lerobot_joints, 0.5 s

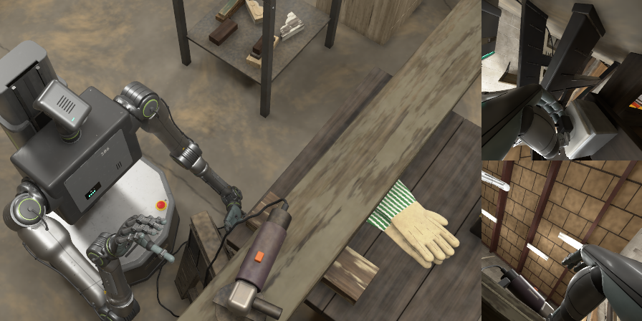R joints 57 12 138 6 -51 0, 586 -116 1064, 94 24 22, -28 21 94, 114, tips 18 -13 147, 25 124 148, 5 125 149, -15 125 145, -33 123 122. L joints 7 13 33 -30 88 -75, 535 302 215, 87 -2 49, 2 100 0, 27, tips 15 -36 146, 23 -81 149, 4 -82 149, -15 -76 145, -33 -78 130. Torso joints 280. Camera 1096 -415 2484, -31 37 -87, 78 63 -1
{"right_j1.pos": 56.9, "right_j2.pos": 11.6, "right_j3.pos": 137.6, "right_j4.pos": 5.8, "right_j5.pos": -51.1, "right_j6.pos": 0.0, "right_grip.pos": 100, "right_thumb_x.pos": 18.2, "right_thumb_y.pos": -12.9, "right_thumb_z.pos": 146.8, "right_index_x.pos": 25.1, "right_index_y.pos": 124.1, "right_index_z.pos": 148.4, "right_middle_x.pos": 4.7, "right_middle_y.pos": 124.7, "right_middle_z.pos": 149.1, "right_ring_x.pos": -14.9, "right_ring_y.pos": 125.1, "right_ring_z.pos": 144.7, "right_little_x.pos": -33.4, "right_little_y.pos": 123.0, "right_little_z.pos": 122.4, "left_j1.pos": 6.8, "left_j2.pos": 12.9, "left_j3.pos": 33.1, "left_j4.pos": -30.4, "left_j5.pos": 87.8, "left_j6.pos": -75.5, "left_grip.pos": 24, "left_thumb_x.pos": 15.2, "left_thumb_y.pos": -36.3, "left_thumb_z.pos": 146.4, "left_index_x.pos": 23.5, "left_index_y.pos": -80.9, "left_index_z.pos": 148.7, "left_middle_x.pos": 4.5, "left_middle_y.pos": -81.9, "left_middle_z.pos": 148.6, "left_ring_x.pos": -14.6, "left_ring_y.pos": -75.9, "left_ring_z.pos": 144.7, "left_little_x.pos": -32.9, "left_little_y.pos": -78.4, "left_little_z.pos": 130.1, "t1.pos": 279.8}

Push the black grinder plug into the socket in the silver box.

{"right_j1.pos": 56.9, "right_j2.pos": 11.5, "right_j3.pos": 137.6, "right_j4.pos": 5.7, "right_j5.pos": -51.2, "right_j6.pos": 0.0, "right_grip.pos": 100, "right_thumb_x.pos": 18.0, "right_thumb_y.pos": -12.8, "right_thumb_z.pos": 146.8, "right_index_x.pos": 25.1, "right_index_y.pos": 124.1, "right_index_z.pos": 148.4, "right_middle_x.pos": 4.7, "right_middle_y.pos": 124.6, "right_middle_z.pos": 149.1, "right_ring_x.pos": -14.9, "right_ring_y.pos": 125.1, "right_ring_z.pos": 144.7, "right_little_x.pos": -33.4, "right_little_y.pos": 122.9, "right_little_z.pos": 122.4, "left_j1.pos": 6.1, "left_j2.pos": 12.9, "left_j3.pos": 35.1, "left_j4.pos": -30.3, "left_j5.pos": 86.2, "left_j6.pos": -75.2, "left_grip.pos": 11, "left_thumb_x.pos": 23.5, "left_thumb_y.pos": -76.7, "left_thumb_z.pos": 127.7, "left_index_x.pos": 23.8, "left_index_y.pos": -55.2, "left_index_z.pos": 140.0, "left_middle_x.pos": 5.6, "left_middle_y.pos": -68.2, "left_middle_z.pos": 144.4, "left_ring_x.pos": -14.7, "left_ring_y.pos": -75.9, "left_ring_z.pos": 144.8, "left_little_x.pos": -32.8, "left_little_y.pos": -78.3, "left_little_z.pos": 130.1, "t1.pos": 279.5}
